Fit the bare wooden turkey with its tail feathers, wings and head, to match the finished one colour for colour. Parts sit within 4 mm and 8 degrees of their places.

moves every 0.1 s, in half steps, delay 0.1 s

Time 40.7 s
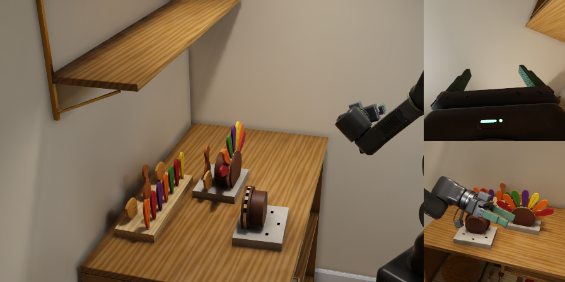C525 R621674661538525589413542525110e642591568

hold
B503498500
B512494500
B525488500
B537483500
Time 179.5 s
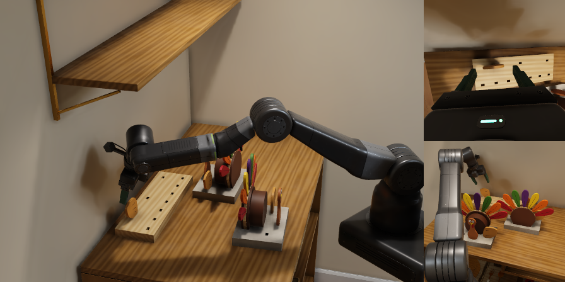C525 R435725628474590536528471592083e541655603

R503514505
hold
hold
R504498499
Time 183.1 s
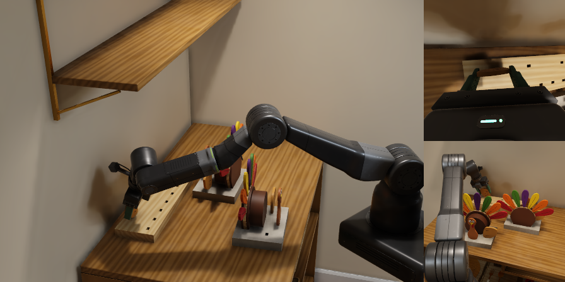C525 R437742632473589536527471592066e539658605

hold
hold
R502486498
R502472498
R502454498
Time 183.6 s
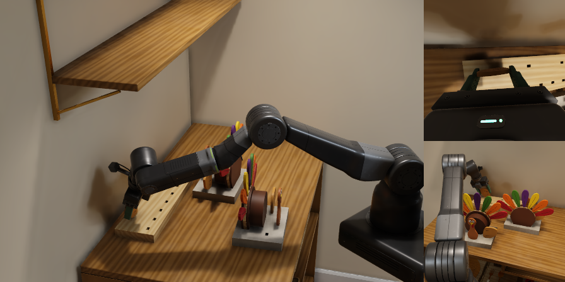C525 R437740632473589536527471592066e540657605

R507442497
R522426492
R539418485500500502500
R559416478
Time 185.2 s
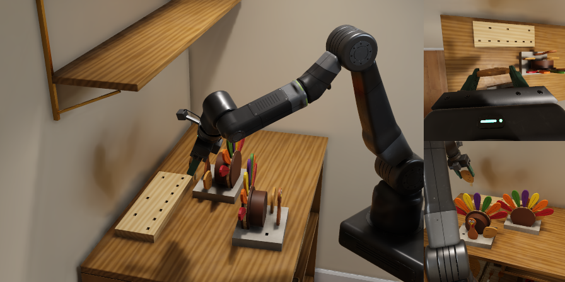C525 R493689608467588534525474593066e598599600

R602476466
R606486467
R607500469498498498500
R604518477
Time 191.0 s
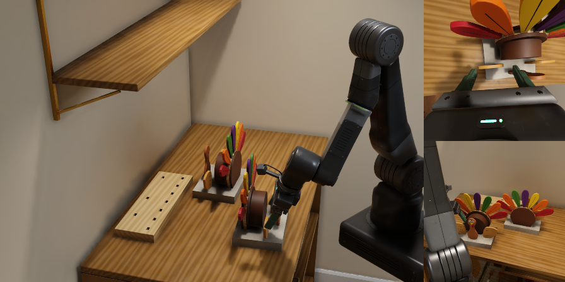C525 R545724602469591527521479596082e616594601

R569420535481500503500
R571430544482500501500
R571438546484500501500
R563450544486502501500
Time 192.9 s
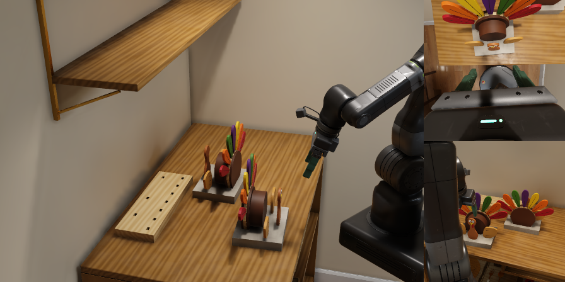C525 R571699617466594507522500598082e666594624

hold
hold
hold
hold
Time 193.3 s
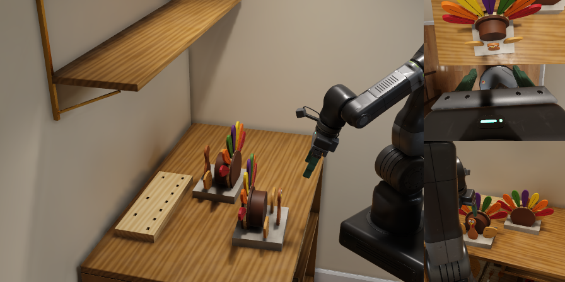C525 R571699617466594507522500598082e666594624

done
